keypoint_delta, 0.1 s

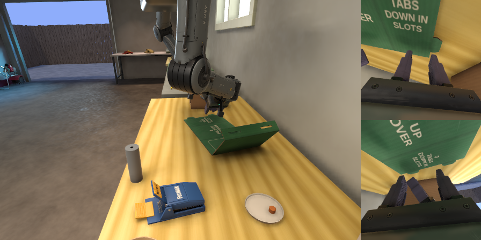R 161 366 938, -13 75 65, -99 -3 -16, 61. L 179 395 1045, 46 89 -7, -15 15 98, 36. Base. Camera 447, -1 40 91, 100 3 0

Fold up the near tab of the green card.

R491534526489498505492502491 L500499515491501509501502510 B500500500
